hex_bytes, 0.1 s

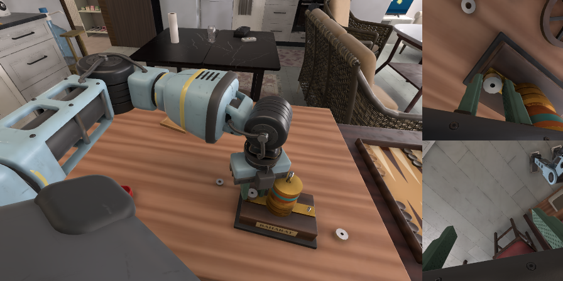R 336 239 -504, 0 100 0, -77 0 64, 110. L 99 413 275, 1 100 1, 99 -1 16, 30. Base. Head 40 42. Camera 1291, 0 67 74, 100 0 0

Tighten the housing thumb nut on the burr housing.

8008008008008008000008037F88017FF80756EBB0800800800800800
